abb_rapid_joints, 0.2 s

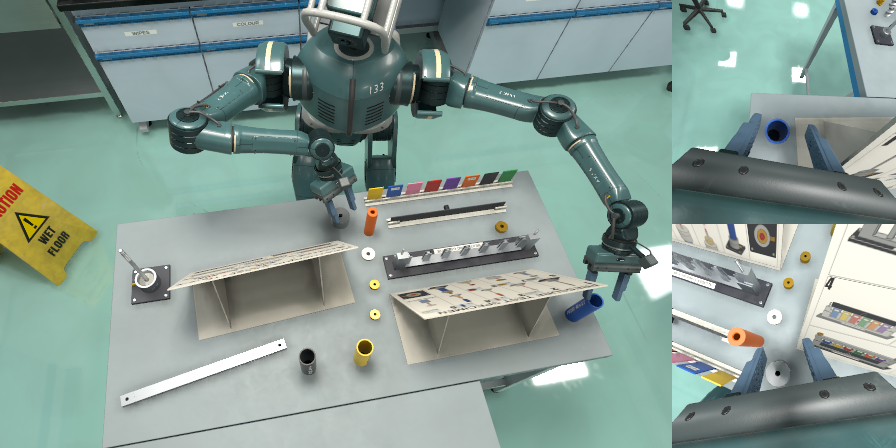R joints 108 30 -100 130 -105 65 61, 373 -5 146, 37 32 -87, 69 -72 3, 51. L joints 109 70 -115 53 -66 52 -23, 579 626 159, 62 0 -78, 0 -100 0, 62. Torso joints 281. Base. Camera 974 -37 1170, -48 1 -88, -3 100 3
T_ROB_R: MoveAbsJ [107.9,30.2,-99.9,130.1,-105.2,65.1,61.3], vmax, fine, tool0;
T_ROB_R: g_MoveTo 51.0;
T_ROB_L: MoveAbsJ [108.6,69.7,-114.8,53.2,-66.4,51.7,-23.0], vmax, fine, tool0;
T_ROB_L: g_MoveTo 61.7;
Set_torso [281.1];
Set_base [0.0,0.0,0.0];

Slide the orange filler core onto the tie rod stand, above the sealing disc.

T_ROB_R: MoveAbsJ [107.0,22.5,-97.8,126.0,-103.6,62.9,58.3], vmax, fine, tool0;
T_ROB_L: MoveAbsJ [108.5,69.7,-114.7,53.1,-66.3,51.6,-23.1], vmax, fine, tool0;
Set_base [-0.2,0.0,0.0];
